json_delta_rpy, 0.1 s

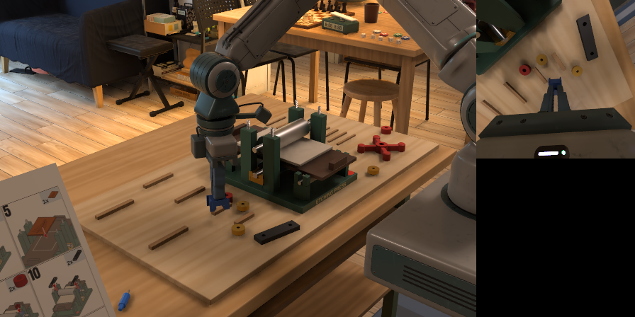R 483 221 80, 0 1 -100, -86 51 0, 7. Base. Camera -227 935 615, 61 -67 -42, -74 -67 -2

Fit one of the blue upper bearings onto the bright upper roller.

{"arm": {"position": {"x": 0.9, "y": -4.2, "z": 16.8}, "rotation": {"roll": 0.0, "pitch": 0.0, "yaw": -1.6}, "grip": 0.00}}
